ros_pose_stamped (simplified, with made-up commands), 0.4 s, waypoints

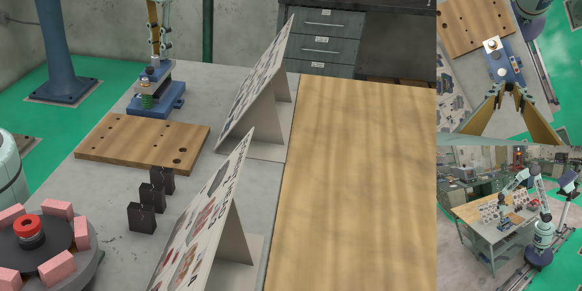R 474 -395 1008, 0 0 -100, 50 87 0, 25. Base. Camera -727 -860 1515, 81 18 -56, 24 -97 2
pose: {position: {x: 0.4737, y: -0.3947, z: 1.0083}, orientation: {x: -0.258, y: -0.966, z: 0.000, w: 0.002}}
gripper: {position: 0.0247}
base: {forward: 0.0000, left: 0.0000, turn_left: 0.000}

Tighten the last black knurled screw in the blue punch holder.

pose: {position: {x: 0.4737, y: -0.3948, z: 1.0103}, orientation: {x: -0.257, y: -0.966, z: 0.000, w: 0.001}}
gripper: {position: 0.0397}
